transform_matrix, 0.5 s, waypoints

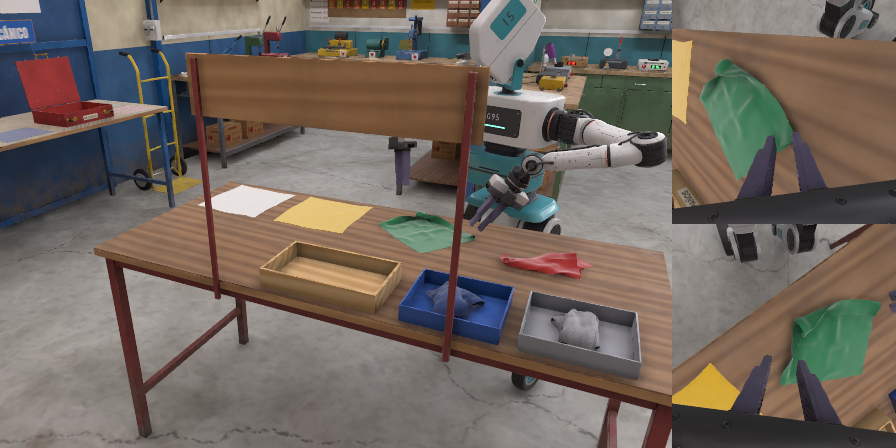R 412 -171 930, 18 24 -95, 34 89 29, 38. L 390 131 854, 28 -48 -83, -63 57 -53, 24. Base. Camera 1794 982 1523, -62 -68 -39, -74 68 0
right matrix: -0.923 0.339 0.181 0.412 0.376 0.895 0.241 -0.171 -0.080 0.291 -0.953 0.930; gripper: 0.038
left matrix: -0.727 -0.628 0.278 0.390 -0.672 0.567 -0.476 0.131 0.142 -0.533 -0.834 0.854; gripper: 0.024
base: 0.000 0.000 0.000

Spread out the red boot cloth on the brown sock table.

right matrix: -0.727 0.670 0.148 0.430 0.686 0.703 0.188 -0.175 0.022 0.239 -0.971 0.929
left matrix: -0.561 -0.787 0.258 0.400 -0.814 0.467 -0.346 0.138 0.152 -0.403 -0.902 0.883; gripper: 0.030
